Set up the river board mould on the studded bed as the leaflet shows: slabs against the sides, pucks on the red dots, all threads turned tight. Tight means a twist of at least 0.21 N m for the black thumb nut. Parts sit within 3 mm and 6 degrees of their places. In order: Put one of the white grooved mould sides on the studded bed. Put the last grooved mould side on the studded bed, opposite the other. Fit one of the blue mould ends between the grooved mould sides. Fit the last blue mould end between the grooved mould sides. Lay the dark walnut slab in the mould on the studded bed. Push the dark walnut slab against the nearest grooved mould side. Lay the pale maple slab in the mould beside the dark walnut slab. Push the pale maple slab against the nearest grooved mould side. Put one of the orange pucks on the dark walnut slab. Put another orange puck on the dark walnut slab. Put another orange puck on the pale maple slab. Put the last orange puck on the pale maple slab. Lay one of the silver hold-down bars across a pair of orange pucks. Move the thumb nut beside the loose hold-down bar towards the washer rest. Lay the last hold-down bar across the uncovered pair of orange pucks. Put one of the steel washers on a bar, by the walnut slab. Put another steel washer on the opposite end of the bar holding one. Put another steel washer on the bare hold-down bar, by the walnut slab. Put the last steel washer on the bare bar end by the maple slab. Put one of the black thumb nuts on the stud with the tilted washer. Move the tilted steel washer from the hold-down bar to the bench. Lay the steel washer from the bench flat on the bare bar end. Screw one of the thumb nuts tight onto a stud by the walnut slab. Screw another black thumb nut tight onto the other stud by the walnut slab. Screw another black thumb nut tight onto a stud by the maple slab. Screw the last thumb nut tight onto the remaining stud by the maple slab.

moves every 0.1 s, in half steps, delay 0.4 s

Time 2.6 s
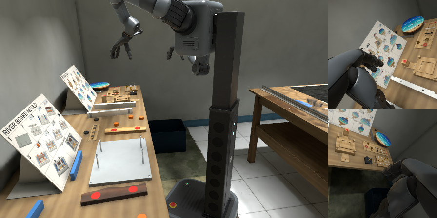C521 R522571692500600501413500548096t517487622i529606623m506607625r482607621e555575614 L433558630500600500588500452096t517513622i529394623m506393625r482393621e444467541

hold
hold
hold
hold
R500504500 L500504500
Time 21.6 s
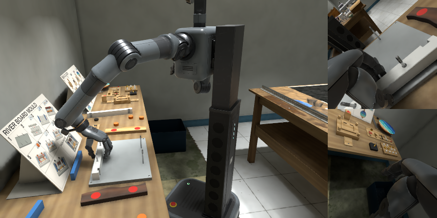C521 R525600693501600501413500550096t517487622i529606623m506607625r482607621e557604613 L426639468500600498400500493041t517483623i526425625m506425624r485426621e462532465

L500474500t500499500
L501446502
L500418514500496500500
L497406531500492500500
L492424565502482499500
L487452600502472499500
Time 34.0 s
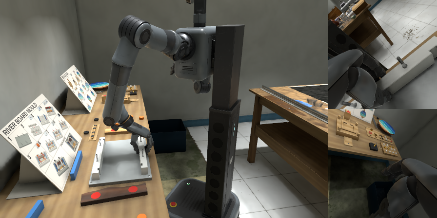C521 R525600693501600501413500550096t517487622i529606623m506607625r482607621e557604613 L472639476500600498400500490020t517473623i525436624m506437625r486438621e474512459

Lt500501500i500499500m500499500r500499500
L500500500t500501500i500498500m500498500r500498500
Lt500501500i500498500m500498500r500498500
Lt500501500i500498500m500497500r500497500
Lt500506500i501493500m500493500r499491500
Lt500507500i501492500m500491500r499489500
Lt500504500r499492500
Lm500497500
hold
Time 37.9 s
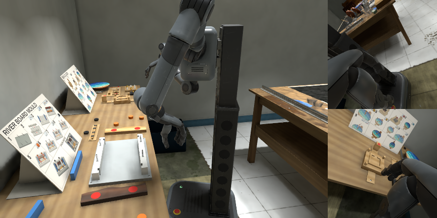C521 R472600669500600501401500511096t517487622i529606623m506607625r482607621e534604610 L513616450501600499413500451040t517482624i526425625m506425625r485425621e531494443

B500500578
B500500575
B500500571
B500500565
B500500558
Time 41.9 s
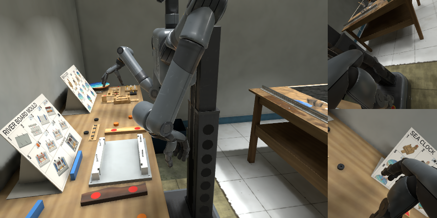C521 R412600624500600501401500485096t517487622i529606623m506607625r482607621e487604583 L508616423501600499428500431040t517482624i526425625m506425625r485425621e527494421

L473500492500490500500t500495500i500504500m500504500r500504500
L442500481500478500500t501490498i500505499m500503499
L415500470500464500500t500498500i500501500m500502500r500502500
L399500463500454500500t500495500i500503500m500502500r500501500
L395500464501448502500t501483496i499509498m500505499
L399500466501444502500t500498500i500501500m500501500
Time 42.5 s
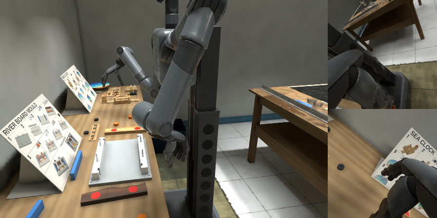C521 R412600624500600501401500484096t517487622i529606623m506607625r482607621e487604583 L504616422501600499432500427035t517479624i526427624m506427625r485427621e526497419

L404498467500444500500t500507501
L408498470498444501500t499511502
L411500470498442501500
L414500471498442501500
L416500471499444503500
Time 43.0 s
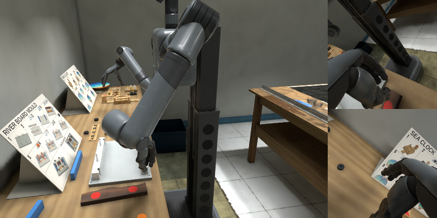C521 R412600624500600501401500485096t517487622i529606623m506607625r482607621e487604583 L477616412502600500472501404020t517468622i525433624m506431624r485429621e519508412

L418500470499444503500
L418500470498444501500
L416500471498444501500
L415500472498442501500
L414500471498442501500
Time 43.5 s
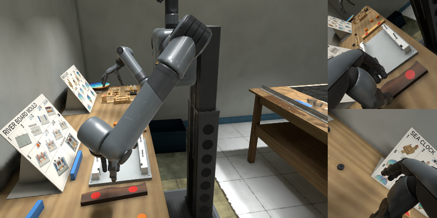C521 R412600624500600501401500485096t517487622i529606623m506607625r482607621e487604583 L453616404501600501526500403030t517477623i526430624m506430624r485429621e514516410

L413500469498444501500
L410498469498444501500
L404498467498442501500e461518499
L399500466497444502500
L395508464497446502500
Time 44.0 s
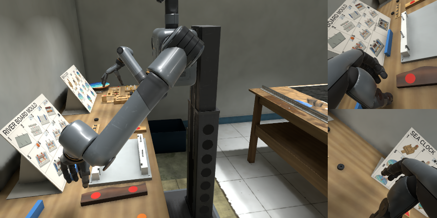C521 R412600624500600501401500485096t517487622i529606623m506607625r482607621e487604583 L430616396501600501572500430030t517477623i526430624m506430624r485429621e509523408

L400522465497452499500
L426540475497466499500
L457556485498480501500
L483556492498490501500
L498544497
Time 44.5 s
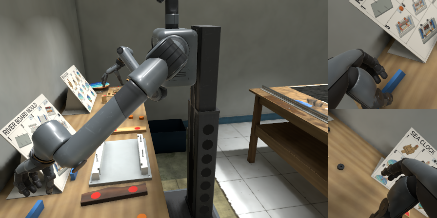C521 R412600624500600501401500485096t517487622i529606623m506607625r482607621e487604583 L403618386500600501597500475030t517477623i526430624m506430624r485429621e494531409

L502526499
hold
L500500500498500501500
L501500502
hold
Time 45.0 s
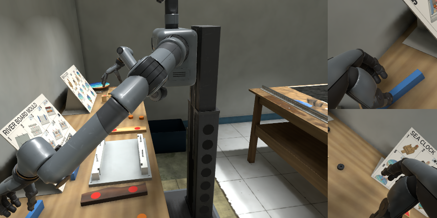C521 R412600624500600501401500485096t517487622i529606623m506607625r482607621e487604583 L394630383501600501599500489030t517477623i526430624m506430624r485429621e486541411

L500502500
L500516500
L498532501
L498540501
L500542500500498500500
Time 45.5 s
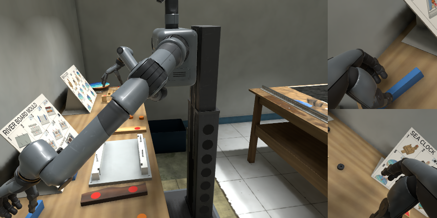C521 R412600624500600501401500485096t517487622i529606623m506607625r482607621e487604583 L394630383500600500599500489030t517477623i526430624m506430624r485429621e487541411

L501536502
L501526502
hold
L500502500
hold
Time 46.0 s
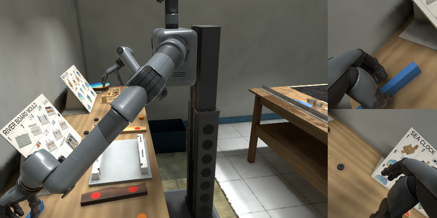C521 R412600624500600501401500485096t517487622i529606623m506607625r482607621e487604583 L394640383500600501599500489030t517477623i526430624m506430624r485429621e484549414

hold
Lt500495500i500504500m500505500r501506500
hold
Lt500495500i500504500m500505500r501506500
Lt500496500i500504500m500505500r501506500
Li500504500m500505500r501506500
Lt500497500i500504500m500505500r501506499
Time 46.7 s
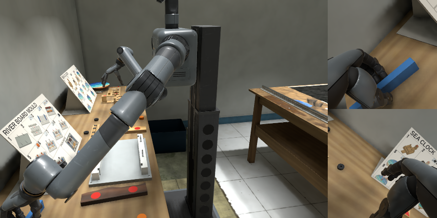C521 R412600624500600501401500485096t517487622i529606623m506607625r482607621e487604583 L394642383500600500599500489025t517474623i525432624m506432625r486432621e484550414

Lt500496500i500504500m500505500r501506499
Lt500496500i500504500m500505500r501506500
Lt500501500i500504500m500500499r500502500
Lt501491498i500503499m500502499r500502499
Lt503475491i499510496m500506497r500504498
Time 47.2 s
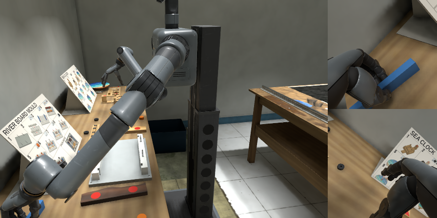C521 R412600624500600501401500485096t517487622i529606623m506607625r482607621e487604583 L394642383500600500599500489013t517469623i525438624m506440625r486441621e484550414

Lt505463482i499518492m500511495r500505498
L500486500t505462480i498521490m500512494
L498460501t505462481i498522490m500513494r500506498
L501428502
L506400506
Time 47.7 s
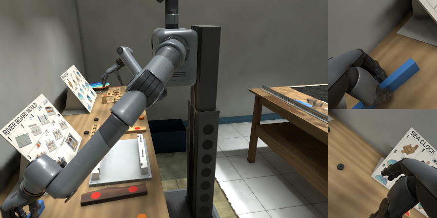C521 R412600624500600501401500485096t517487622i529606623m506607625r482607621e487604583 L394642383500600500599500489009t517467623i525440624m506442624r487444621e484550414

L522394519500510500500
L544404541500526500500
L565432562500540500500
L578464575500550500500
L585488578502554499500
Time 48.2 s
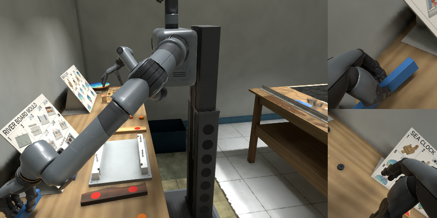C521 R412600624500600501401500485096t517487622i529606623m506607625r482607621e487604583 L395625384500600500599500489008t517466623i525440624m506442624r487445621e491534410

L581498576502556499500
L577500574502556499500
L573500571502556499500
L573500571502556499500
L576502572502556499500
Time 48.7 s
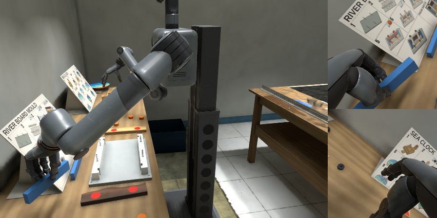C521 R412600624500600501401500485096t517487622i529606623m506607625r482607621e487604583 L414613402499600499586500450008t517466623i525440624m506442624r487445621e507521408

L578502575502556499500
L582502577501556497500
L582506577499552498500
L580514574500546500500
L565530562502536499500
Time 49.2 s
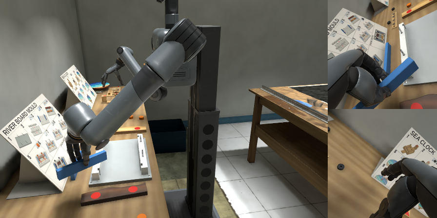C521 R412600624500600501401500485096t517487622i529606623m506607625r482607621e487604583 L434613422499600500550500413008t517466623i525440624m506442624r487445621e514514410

L544548541502524499500t504463481r500506497
L522554522502512499500
L507548507
L501532502
L500512500
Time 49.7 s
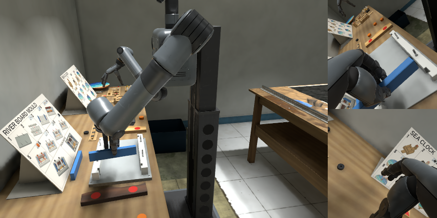C521 R412600624500600501401500485096t517487622i529606623m506607625r482607621e487604583 L453618441499600499511499401008t517466623i525440624m506442624r487445621e516513410

hold
hold
hold
L500502500500502500500
L501506502499506498500
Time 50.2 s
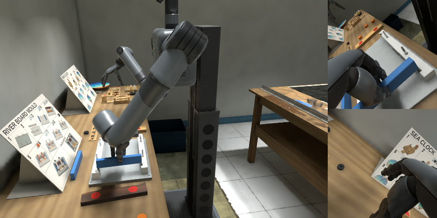C521 R412600624500600501401500485096t517487622i529606623m506607625r482607621e487604583 L455627443500600500507500400008t517466623i525440624m506442624r487445621e513517409

L501510504498510497500
L499510503
L499510503
L500510500
L500510500
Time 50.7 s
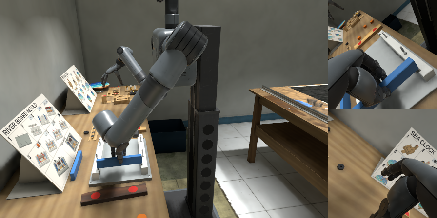C521 R412600624500600501401500485096t517487622i529606623m506607625r482607621e487604583 L456627443501600499504499400008t517466623i525440624m506442624r487445621e512519409

L501510502
L502512499500502500500
L502512499
L500512500500500500500
L500510500
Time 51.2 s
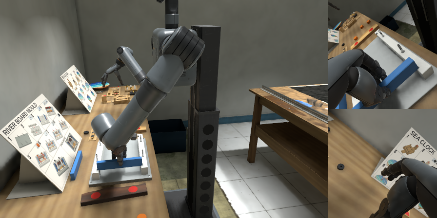C521 R412600624500600501401500485096t517487622i529606623m506607625r482607621e487604583 L455630444501600499502499400008t517466623i525440624m506442624r487445621e511521408

L500510500e490500499
L500510500e490500499
L497510499e494504499
L500512500e497510499
L500510500
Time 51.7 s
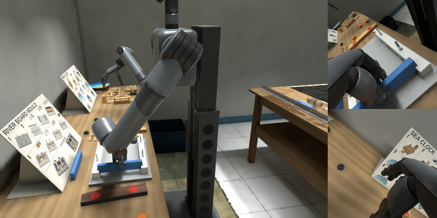C521 R412600624500600501401500485096t517487622i529606623m506607625r482607621e487604583 L456634444501600499502499400008t517466623i525440624m506442624r487445621e509523408

L502510499
L500510500
L500510500
L500510500
hold
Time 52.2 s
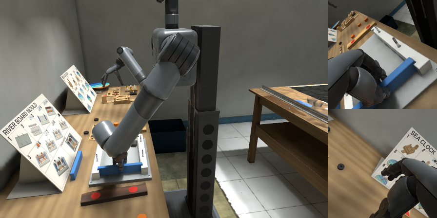C521 R412600624500600501401500485096t517487622i529606623m506607625r482607621e487605583 L455637444501600499502499400008t517466623i525440624m506442624r487445621e508525408

L502500499
hold
L500500500t503463481r500505498
hold
hold
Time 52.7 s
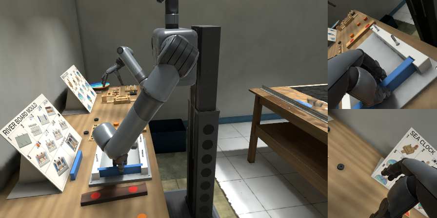C521 R412600624500600501401500485096t517487622i529606623m506607625r482607621e487605583 L455638444501600499502499400008t517466623i525440624m506442624r487445621e508526408

hold
Lt501480493i499512496m500507497r500503499
Lt501500500i500501500m500501500r500501500
Lt500501500i500499500m500499500r500499500
Lt500501500i500498500m500498500r500498500
Lt499501500i500498500m500498500r500497500
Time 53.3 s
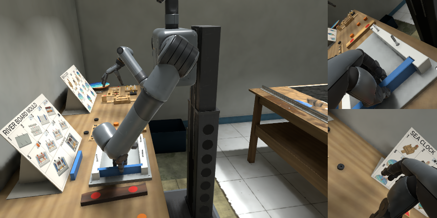C521 R412600624500600501401500485096t517487622i529606623m506607625r482607621e487605583 L455638444501600499502499400009t517466623i525440624m506442624r487444621e508526408

Lt499502500i500498500m500497500r500497500
Lt500508500i501492500m500491500r499491500
Lt500507500r499490500
Lt500504500i500496500r499492500
hold
L500490500i500501500
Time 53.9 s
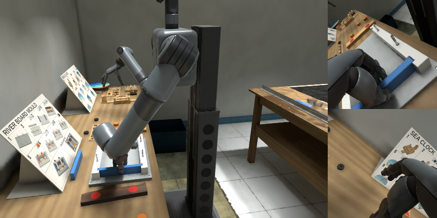C521 R412600624500600501401500485096t517487622i529606623m506607625r482607621e487605583 L455638443501600499502499400016t517470624i525436625m506438625r486441621e508526408

L500470500
L502450499
L503436501
L500434500
L500442500
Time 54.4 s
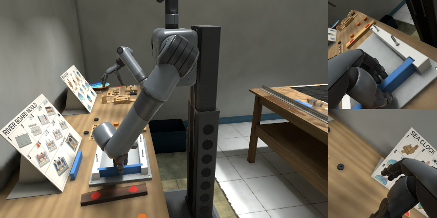C521 R412600624500600501401500485096t517487622i529606623m506607625r482607621e487605583 L455637444501600499502499400028t517476624i526431625m506431625r485431621e509524408

L500454500
L500464500
L500476500
hold
L500498500
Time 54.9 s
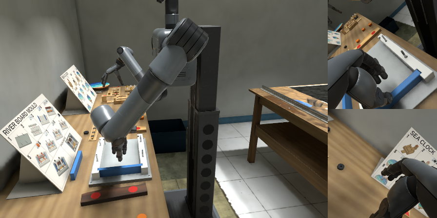C521 R412600624500600501401500485096t517487622i529606623m506607625r482607621e487605583 L456620444501600499502499400028t517476624i526431625m506431625r485431621e515514410

hold
hold
B496500500
B483500500
B469500500
B461500500
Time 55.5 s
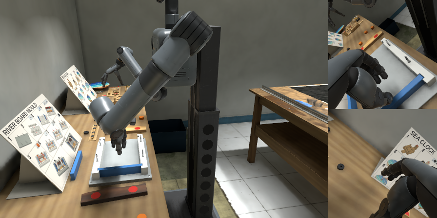C521 R412600624500600501401500485096t517487622i529606623m506607625r482607621e487605583 L456616444501600499502499400028t517476624i526431625m506431625r485431621e516512411

B464500500
B475500500
hold
hold
hold
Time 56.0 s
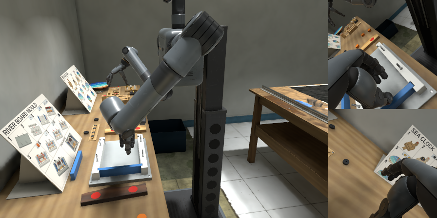C521 R426600626500600501401500485096t517487622i529606623m506607625r482607621e502605585 L469616446501600499502499400028t517476624i526431625m506431625r485431621e531512413

hold
hold
hold
hold
hold
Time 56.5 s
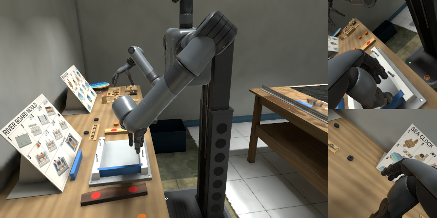C521 R429601627501600501401501485096t517487622i529606623m506607625r482607621e504605586 L472617446502600499502499400028t517476624i526431625m506431625r485431621e533512413

hold
hold
Lt500487500i501488500m500489500r499488500
Lt501480498i501485501m500488501r499486501
Li501485500m500488500r499486500
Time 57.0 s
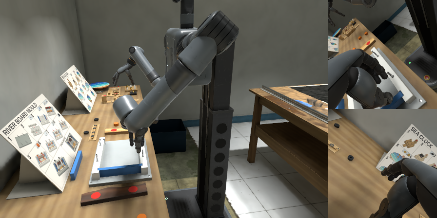C521 R429601627500600501401500485096t517487622i529606623m506607625r482607621e504605586 L473616446501600499502499400028t517476624i526431625m506431625r485431621e533512413

Li501489499m500488499r499489500
hold
Lm500494500
Li500499500m500498500
hold
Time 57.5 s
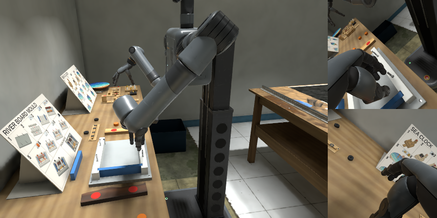C521 R430600627500600501401500485096t517487622i529606623m506607625r482607621e504605586 L473616446501600499502499400025t518458622i527415625m506418625r484416622e533512413

hold
L477500505503490501500
L454500511503478501500
L441500515504466499500
L433498515506458501500
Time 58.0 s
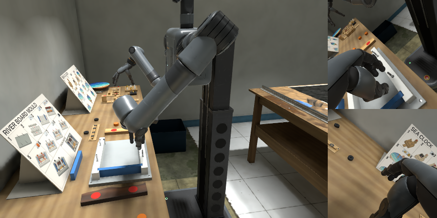C521 R430600627500600501401500485096t517487622i529606623m506607625r482607621e504605586 L473616446501600499502499400029t518456622i528410625m506410624r484410621e533512413

L432498516507454503500
L434498517506450506500
L439500516506450506500
L442500514506450506500
L442500514506450506500
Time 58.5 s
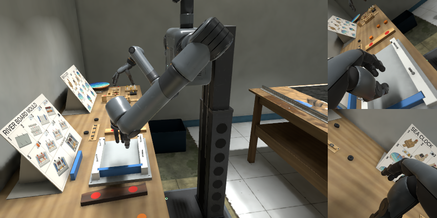C521 R430600627500600501401500485096t517487622i529606623m506607625r482607621e504605586 L457616450500600504534504406029t518456622i528410625m506410624r484410621e529516412

L442498514504450507500
L443498516504450507500
L444498517504452507500
L442500517503452508500
L438500519503450508500
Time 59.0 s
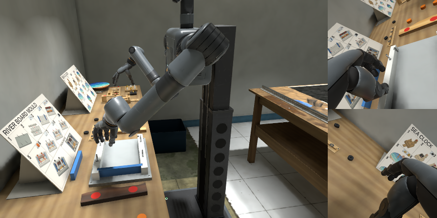C521 R430600627500600501401500485096t517487622i529606623m506607625r482607621e504605586 L440616454493599508573510432029t518456622i528410625m506410624r484410621e527520411

L436500519502450506500
L436504519500450507500
L437516520500452507500
L440528518500458507500
L454546514499470506500e439554516
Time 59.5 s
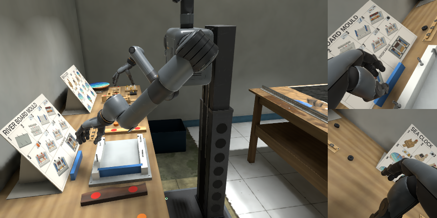C521 R430600627500600501401500485096t517487622i529606623m506607625r482607621e504605586 L423616458484599506595517473029t518456622i528410625m506410624r484410621e517524411

L474560508498482504500
L488554503
L498542501
L501524502500500500500
hold
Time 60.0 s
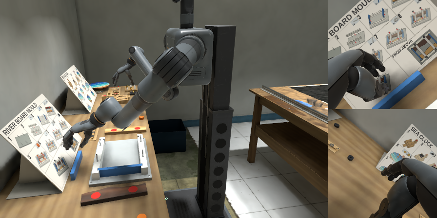C521 R430600627500600501401500485096t517487622i529606623m506607625r482607621e505605586 L410626461479598499598521505029t518456622i528410625m506410624r484410621e502537414

hold
hold
L502516499
L500532500
L500540500
L498540501e491524508
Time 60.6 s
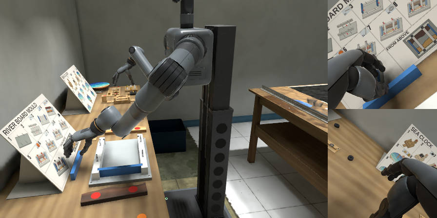C521 R430600627500600501401500485096t517487622i529606623m506607625r482607621e504605586 L409632462478598499597522506029t518456622i528410625m506410624r484410621e501541415

L498534501e491520508
L501526502e493516507
L503514501e499510503
hold
hold
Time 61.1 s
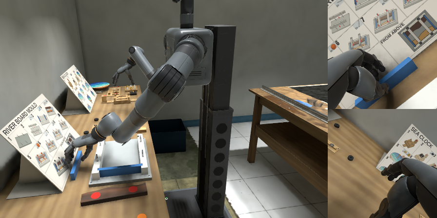C521 R430600627500600501401500485096t517487622i529606623m506607625r482607621e504605586 L409641462478598499597522506029t518456622i528410625m506410624r484410621e499548417

hold
Lt503487494i499508500m500508500r501507500
Lt505479488i499514501m500512501r501515500
Li499513501m500511501r501514500
Lt503488491i499512500m500511500r501513500
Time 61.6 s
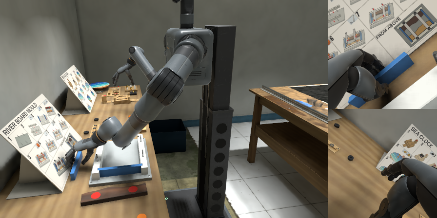C521 R430600627500600501401500485096t517487622i529606623m506607625r482607621e504605586 L409644462478598499597522506029t518456622i528410625m506410624r484410621e499549417

Lt504482485i499514499m500512499r501513499
Lt504480484m500512499r501515497
Lt503480484i499512499m500513498r501516496
Lt501480484m500513498r501516495
Lt499479484m500511498r501515495
